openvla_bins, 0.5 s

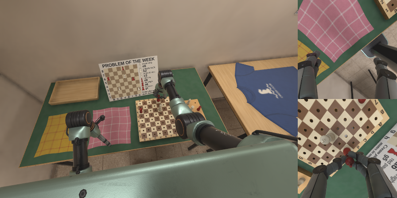R 77 -17 880, -7 48 87, -80 -55 24, 2, tips 0 -9 144, 12 10 146, -12 9 147. L -273 207 665, 0 54 84, 80 51 -33, 126, tips 0 75 145, 12 -74 147, -12 -74 147. Base. Head -9 57. Camera 829, 0 -54 -84

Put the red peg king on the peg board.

128 132 135 128 128 128 0 128 128 128 128 128 128 128 128 128 128 128 128 128 128 128 255 128 128 128 128 128 128 128 128 128 128 128 128 128 128
